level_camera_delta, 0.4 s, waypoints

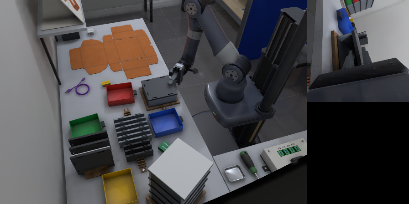R 80 906 898, -47 0 -88, 0 -100 0, 26. Base. Camera 969, 0 76 66, 100 1 0

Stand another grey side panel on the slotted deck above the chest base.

R531494531502498499490
